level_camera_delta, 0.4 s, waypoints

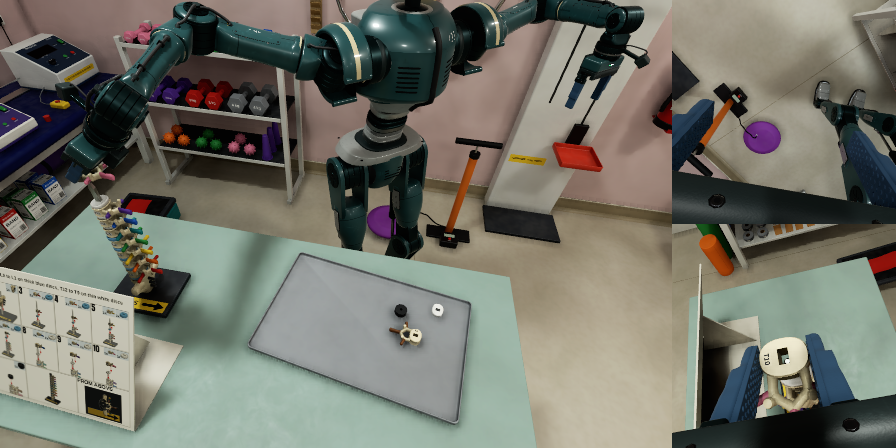R -478 433 577, -69 71 14, 19 0 98, 37. L 731 474 1015, 0 100 -1, -87 0 -49, 110. Base. Camera 840, 2 70 71, 100 -2 0

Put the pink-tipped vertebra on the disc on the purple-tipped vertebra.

R500522500500500500494 L500500500 B500500500
